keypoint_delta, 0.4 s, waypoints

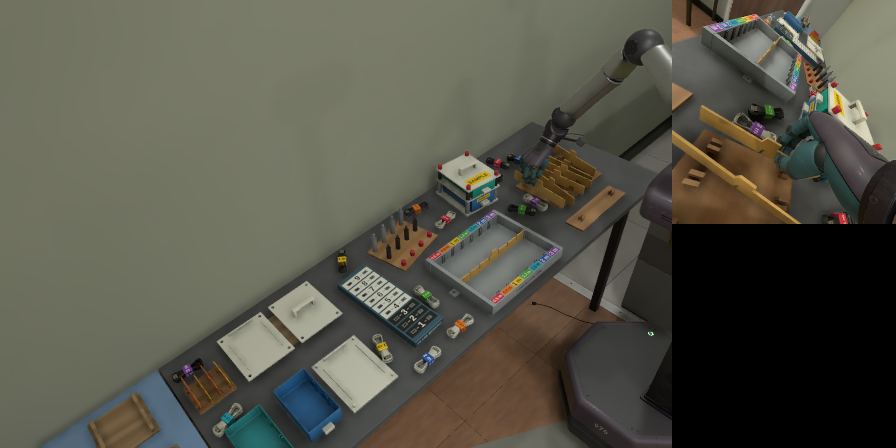R 549 1239 1517, -6 100 -4, -84 -7 -54, 0, tips 15 39 124, 24 53 125, 6 53 125, -10 40 63, -21 39 57. Base. Camera 1298, -8 66 74, 99 12 0

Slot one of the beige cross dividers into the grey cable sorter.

R490439464499501499499501499t501510497i499495498m500494497r500500497l500500497 B500500500
